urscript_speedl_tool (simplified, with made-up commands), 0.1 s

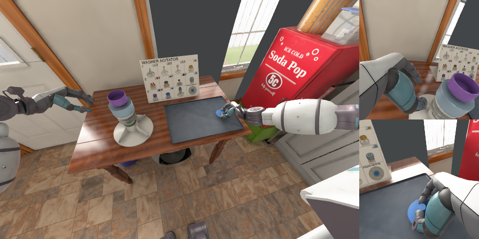R 295 635 568, -59 77 23, 37 1 93, 6, tips 25 38 132, 27 75 135, 9 54 88. L -434 401 411, 67 71 22, 31 0 -95, 40, tips 21 -28 153, 30 -88 154, 6 -88 154. Base. Head -17 51. Camera 1402, 0 78 63, 100 0 0

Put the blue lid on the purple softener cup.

right: speedl(in_tool([0.000, 0.000, 0.000, 0.00, 0.00, 0.00]), a=5)
right: rq_move(255)
right: set_thumb([0.000, 0.000, 0.000])
right: set_index([0.000, 0.000, 0.000])
right: set_middle([0.000, 0.002, -0.012])
left: speedl(in_tool([0.000, 0.000, 0.000, 0.00, 0.00, 0.00]), a=5)
left: rq_move(169)
left: set_thumb([0.000, 0.000, 0.000])
left: set_index([0.000, 0.000, 0.000])
left: set_middle([0.000, 0.000, 0.000])
set_base([0.000, 0.000, 0.00])
set_head([0.00, 0.00])
